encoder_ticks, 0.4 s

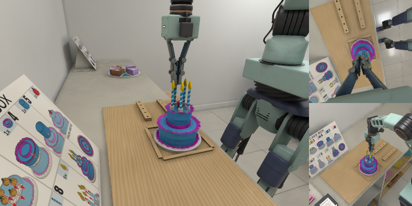R joints -40 29 -49 113 29 50 66, 467 0 225, 0 0 -100, -100 1 0, 3. Torso joints 427. Base. Camera 708 508 383, -29 -87 -40, -95 31 2
1592,2383,1486,3335,2376,2621,2798,3,427,0,0,2048

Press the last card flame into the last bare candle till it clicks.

1593,2381,1486,3336,2375,2622,2797,0,427,0,0,2048
